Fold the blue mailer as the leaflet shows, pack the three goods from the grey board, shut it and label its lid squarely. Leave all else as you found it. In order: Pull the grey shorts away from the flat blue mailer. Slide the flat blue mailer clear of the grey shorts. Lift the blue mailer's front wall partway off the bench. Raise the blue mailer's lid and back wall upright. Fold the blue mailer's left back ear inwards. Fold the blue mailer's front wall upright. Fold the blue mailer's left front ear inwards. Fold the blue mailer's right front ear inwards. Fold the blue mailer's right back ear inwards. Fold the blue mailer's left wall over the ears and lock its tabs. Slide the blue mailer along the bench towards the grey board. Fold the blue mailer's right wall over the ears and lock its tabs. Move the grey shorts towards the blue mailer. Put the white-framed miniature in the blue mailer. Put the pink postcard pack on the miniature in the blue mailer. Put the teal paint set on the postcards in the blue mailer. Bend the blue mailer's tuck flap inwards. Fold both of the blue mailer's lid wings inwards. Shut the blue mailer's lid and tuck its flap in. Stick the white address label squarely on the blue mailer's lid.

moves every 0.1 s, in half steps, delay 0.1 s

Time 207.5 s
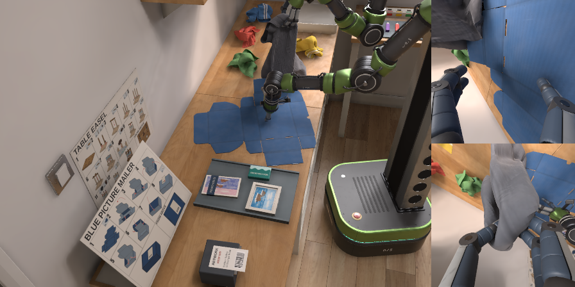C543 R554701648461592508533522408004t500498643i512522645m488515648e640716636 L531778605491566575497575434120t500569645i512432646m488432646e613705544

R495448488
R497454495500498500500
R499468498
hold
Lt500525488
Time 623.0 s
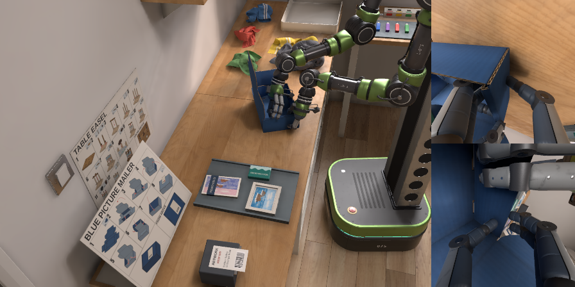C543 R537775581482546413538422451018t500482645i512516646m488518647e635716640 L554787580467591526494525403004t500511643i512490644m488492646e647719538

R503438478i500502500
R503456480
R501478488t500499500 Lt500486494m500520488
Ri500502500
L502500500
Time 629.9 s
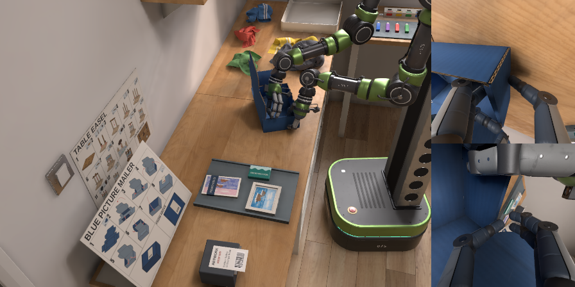C543 R535772579486544411542422454010t500491642i512518646m488518647e632715640 L554787580467591526494526404013t500518645i512486646m488490646e646719539

R507450520503502497500 Li500505500m500499500
R511452546505504497500t500475501 Li500505500
R518460577507504498500t500492500 Li500501499m500503499
R525462599511504499500t500522499 Lt500494498i500504498m500507498
R527470614513504497500t500528498 Lt500485494i500510495m500513495
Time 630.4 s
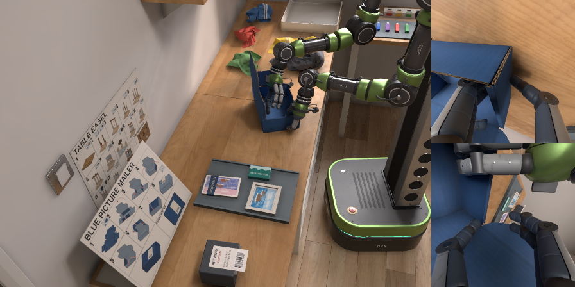C543 R537763584486547413539422451050t500451648i512518646m488518647e637717641 L553787580467591526494526404011t500520645i512492647m488491647e646719539

R528472620513506497500t500523497 Lt500478490i500516492m500517492
R526476622512506495500 Lm500516492
R523476615511504497500 Li500516493m500517492
R519484583509502496500
R511490546
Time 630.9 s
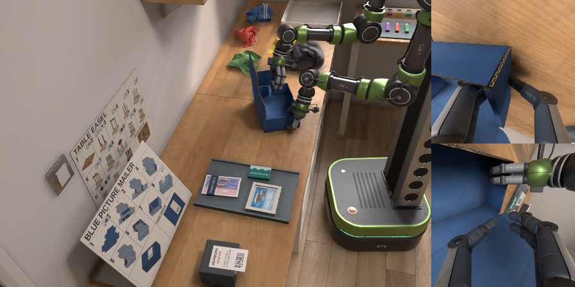C543 R542757608484555418536426443021t500480646i512518646m488518647e644718646 L553787580467591526494526404004t500516644i512494645m488495646e646719539

Rt500501500 Li500515492
hold
hold
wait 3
R502502499 L506498499
hold
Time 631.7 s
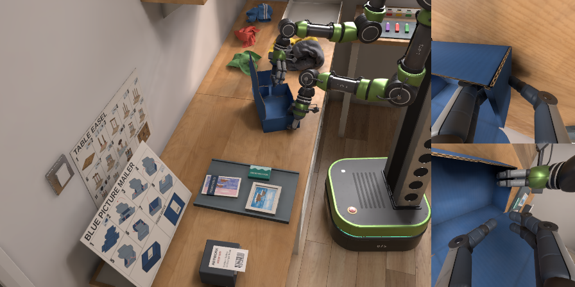C543 R544756614484557419535427441020t500481646i512518646m488518647e645718646 L553787580467591526494526404004t500516644i512494645m488495646e646719539

hold
hold
R501500496500502500500 L501498496
R501500478500504500500 L498498477500502500500
R500500457500506500500 L493498453500506500500
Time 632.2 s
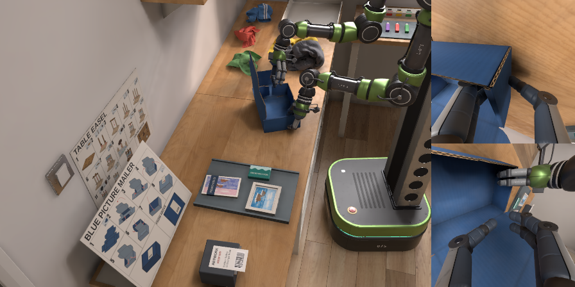C543 R543757613484557419535427441020t500481646i512518646m488518647e645718646 L554787580467591526494526404004t500516644i512494645m488495646e646719538

R501498438500508500500 L491498436500508500500
R501498430500510500500 L489500427500510502500
R501498428500510500500 L490500425500510502500
R501500428500510502500 L488500425500510502500
R501500428500510502500 L490498425500510500500t500482492m500517490
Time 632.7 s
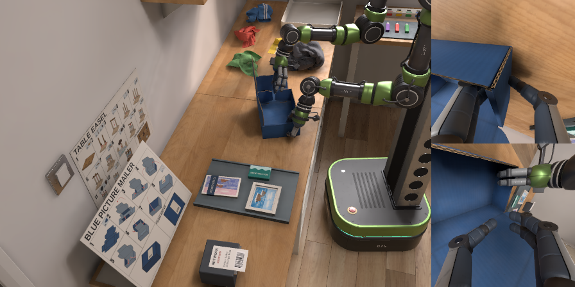C543 R543757601479557421531427439020t500481646i512518646m488518647e646718645 L551787567468591528488526404004t500516644i512494645m488495646e650719536

R501500430500510500500 L490500425500510500500
R501498428500510500500 L487498427500510500500
R501498428500510500500 L487498427500510502500
R501498428500510500500 L487498427500508502500
R501498428500510500500 L488498425500508502500
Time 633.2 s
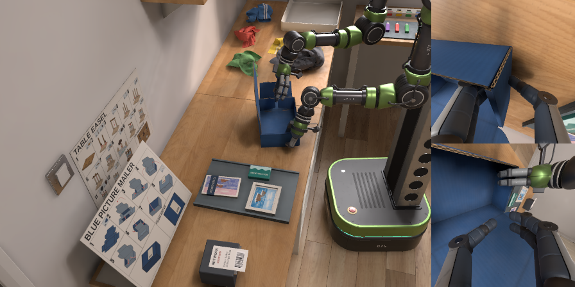C543 R543757587474557422527427437020t500481646i512518646m488518647e645718642 L548787552471590531481526405004t500516644i512494645m488495646e652719535

R499498430500510500500 L487498427500510500500
R500498432500510500500 L489498429498510500500
R502500451 L492498451
R502500474 L497498472
hold
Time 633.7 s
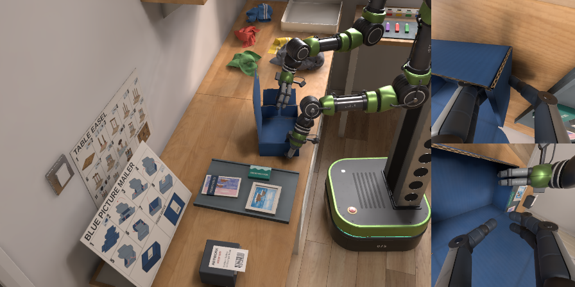C543 R542757574469558424522427435020t500481646i512518646m488518647e643718639 L546787539473591532475526407004t500516644i512494645m488495646e651719536

hold
hold
R502498500
L502500500
R505502522502502500500t500492500i500507501m500508500 L502498500t500491497i500508497m500509496
R510508558505504497500 L502494499t500501500i500501500m500501500
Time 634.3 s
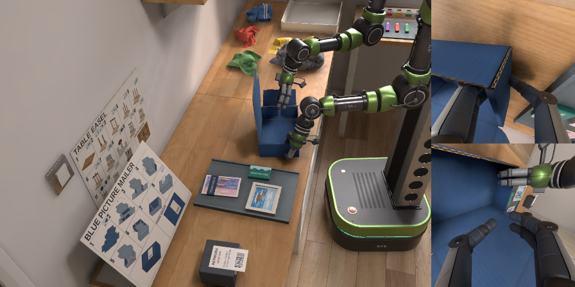C543 R542757573469557424522427435020t500481646i512518646m488518647e642718639 L546787538473591532475526406004t500516644i512494645m488495646e651719536

R516512595510506494500i500506500 L503490497502502500500t500501500i500499500m500499500
R521516616512506493500 L503488497t500502500i500497500m500497500
R521516623514506493500 L503488495500504500500t500503500i500496500m500496500
R521518625514506493500 L501488494t500508500i500487500m500487500
R521518623515506491500 L501482494t500514501i500481500m500480500
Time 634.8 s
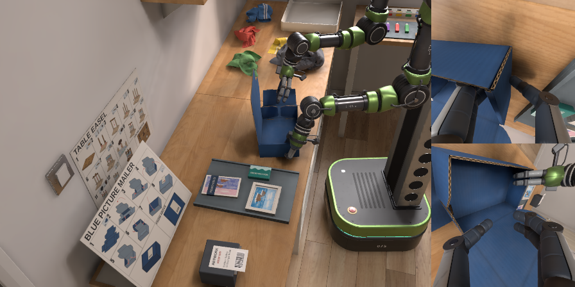C543 R545759590468563429518430430035t500473646i512525647m488526647e648719643 L546786538473591533474526407011t500519644i512491646m488492646e651719536

R521518623515508491500 L501470496500502500500t500510501
R521522623510506492500 L503448497t500504501
R522530621503504495500 L502424499t500499500
R522538619497500495500 L500416516504502501500t500498500
R522542619495498495500 L495424546510502500500
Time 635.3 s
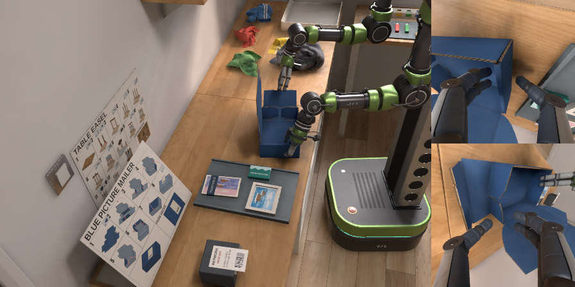C543 R549764615469570435511435425036t500473646i512526646m488526647e654719645 L546778537474591533473526407041t500530645i512473646m488473646e652719536

R522544619493498494500 L491442580518502500500
R522544619493498494500 L484458607524502502500
R519536597493498496500 L478484612525502498500
R514522561 L472518598521502489500
L462556569514500479500
